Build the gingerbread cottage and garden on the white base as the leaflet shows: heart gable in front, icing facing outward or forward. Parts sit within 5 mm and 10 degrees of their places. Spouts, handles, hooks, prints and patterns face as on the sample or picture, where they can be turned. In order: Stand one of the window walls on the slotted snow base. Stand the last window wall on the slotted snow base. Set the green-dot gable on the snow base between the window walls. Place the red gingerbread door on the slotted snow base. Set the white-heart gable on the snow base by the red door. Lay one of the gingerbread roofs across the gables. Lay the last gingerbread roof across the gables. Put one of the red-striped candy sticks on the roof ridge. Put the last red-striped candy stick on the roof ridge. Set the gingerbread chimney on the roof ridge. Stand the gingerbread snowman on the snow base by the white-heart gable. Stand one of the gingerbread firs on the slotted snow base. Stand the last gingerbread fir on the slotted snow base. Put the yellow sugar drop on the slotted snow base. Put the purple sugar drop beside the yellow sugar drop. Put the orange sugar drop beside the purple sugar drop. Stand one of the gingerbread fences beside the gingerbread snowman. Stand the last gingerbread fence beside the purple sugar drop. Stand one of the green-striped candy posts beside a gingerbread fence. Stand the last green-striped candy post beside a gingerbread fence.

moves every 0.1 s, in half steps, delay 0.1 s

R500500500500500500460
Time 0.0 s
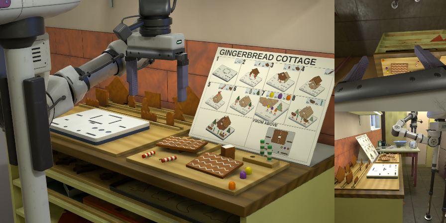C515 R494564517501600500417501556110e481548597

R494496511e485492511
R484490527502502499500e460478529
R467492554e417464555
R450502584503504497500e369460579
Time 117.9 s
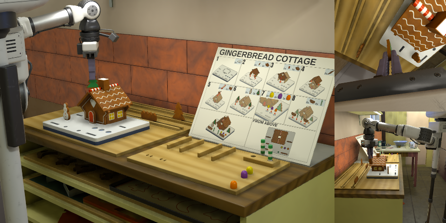C515 R435589702500600501506501400007e360550650

R459530462500586500500e447518475
R466552469498570501500e455538483
R476566480498552501500
R486562489500530500500
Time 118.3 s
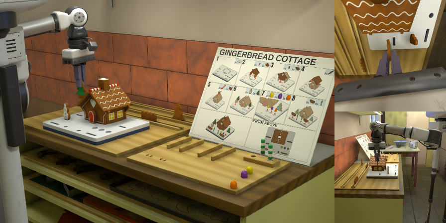C515 R425596694500600501441501419007e349554645

R496546495
R499524498
R500508500
hold
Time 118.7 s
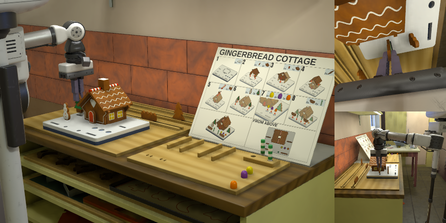C515 R423606693500600501431501428007e346560644

hold
R500502500
R500508500
R498510501
R498510501
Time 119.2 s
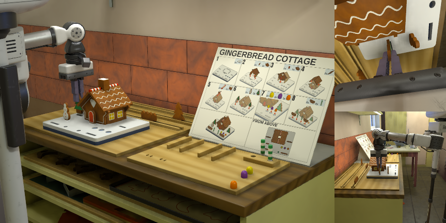C515 R423607693500600501431501428007e346560644

R500508500
R500508500
R500508500
R500510500
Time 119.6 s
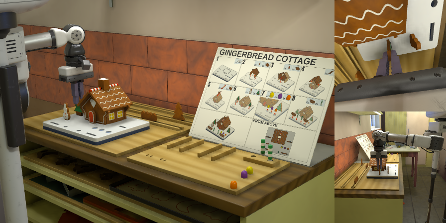C515 R423608693500600501431501428007e346561644

R500510500
R500510500
R500508500
hold
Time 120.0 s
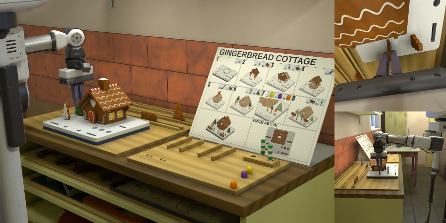C515 R423611693500600501431501428007e345562644

hold
R500500500500500500511
hold
hold
hold
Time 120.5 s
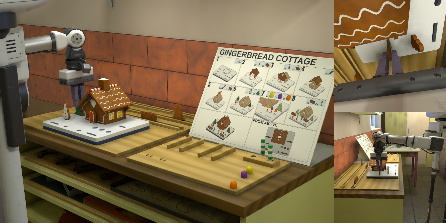C515 R423611693500600501431501428017e345562644

hold
hold
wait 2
R500478500
R502452499
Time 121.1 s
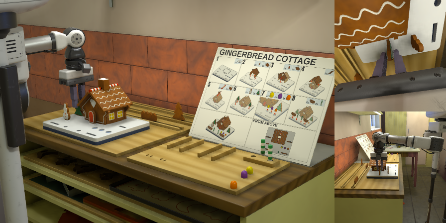C515 R423611693500600501431501428018e345562644

R504416500
R513394499500500500514
R535388495
R564398491
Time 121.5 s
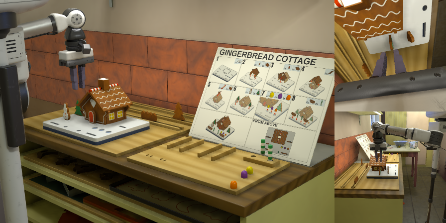C515 R425592692501600501431501428018e348554644

R596428490
R618460489
R630490486
R632506487
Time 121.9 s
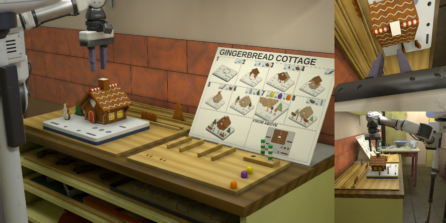C515 R446579690500600501431501428032e363545650

R632516487
R632518487
R634520486
R634522486
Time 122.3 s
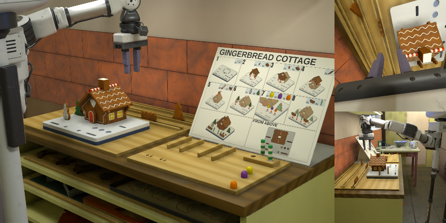C515 R473582687500600501431501428032e387544656

R630532486500498500500
R621542487
R601558490
R576570494
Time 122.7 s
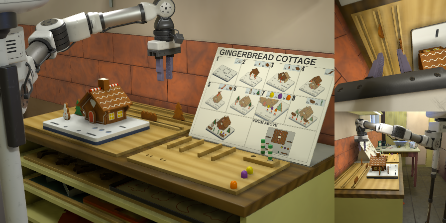C515 R500589683500600500432500427032e412547656

R543566498
R517550499
R503526501
hold
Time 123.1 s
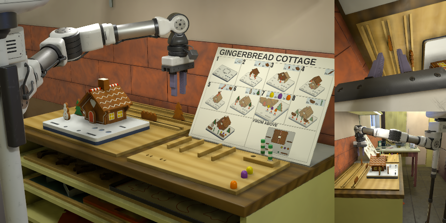C515 R508601683500600501432500427032e422553656

hold
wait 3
R498500501
hold
hold
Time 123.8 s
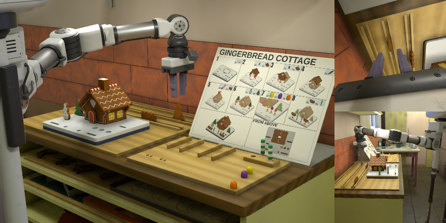C515 R508601683501600501432501427032e421554656

hold
R498514501
R498528501
R498544501
R500550500
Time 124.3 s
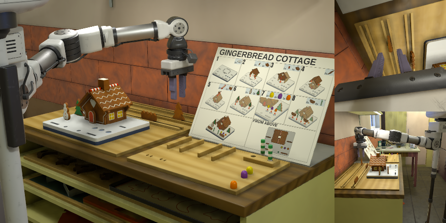C515 R508603683501600501432501427032e421555657

R500546500
R500534500
R500516500
hold
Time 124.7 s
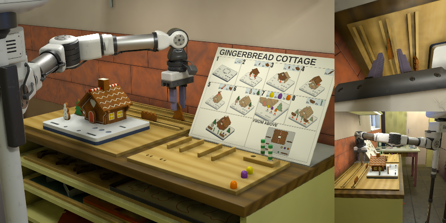C515 R508613683500600501432501427032e420560658

hold
R500500500500500500468
hold
hold
hold
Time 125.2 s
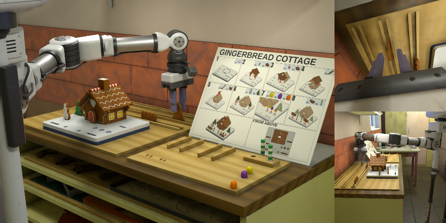C515 R508614683500600501432501427030e420560658

hold
hold
hold
hold
R500482500
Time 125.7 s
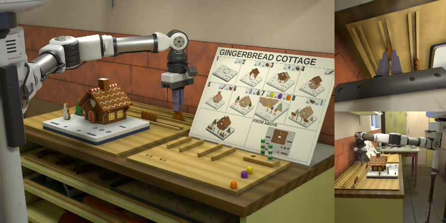C515 R508614683500600501432501427007e420560658

R497464499500496500500
R490454493500482500500
R481456487500462500500
R469464479500438500500
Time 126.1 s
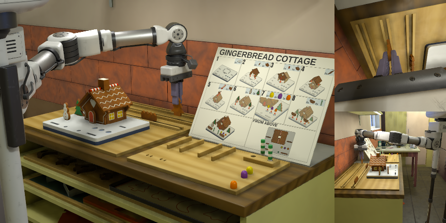C515 R506607682501600501438501421007e419557657

R458470475500420500500
R455478472498410501500
R454482470498408501500
R456486469500406500500
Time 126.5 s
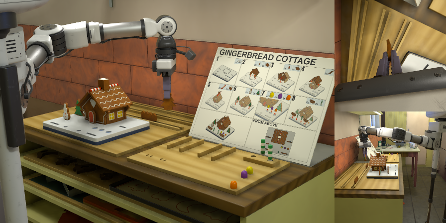C515 R499601678501600501483501401007e410551658

R454488470500406500500
R454492470498406501500
R454494470498406501500
R456494469500406500500e451482493
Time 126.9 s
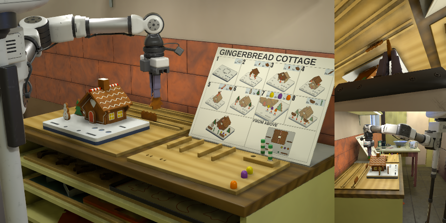C515 R488599670501600501556500417007e399545657

R453494468500406500500e451500498
R454496470498406501500e452498495
R454498470498406501500e455506498
R456498469500406500500e454502494
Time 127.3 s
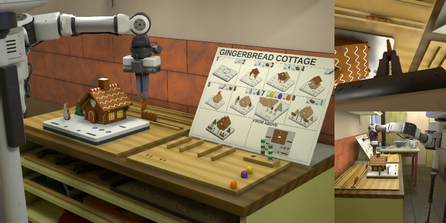C515 R478598664501600501596500471007e389542656

R454502470500408500500e454494490
R454506470499408503500e457504493
R456510471498410501500e459504492
R463518475500420500500e462496489
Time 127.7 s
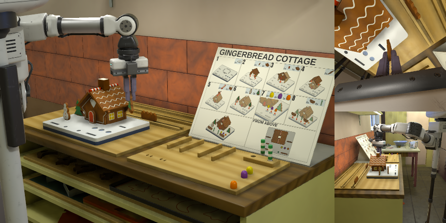C515 R469599658500600501593499537007e379543654

R469524479500434500500
R480530485498458501500
R490532493498478501500
R497520499
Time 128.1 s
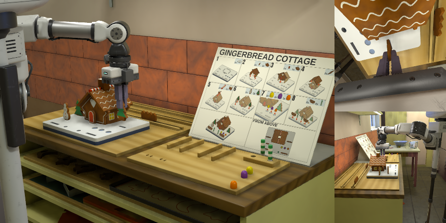C515 R463604654500600501571499570007e372542652

hold
hold
R500500500
R500504500
R502510499
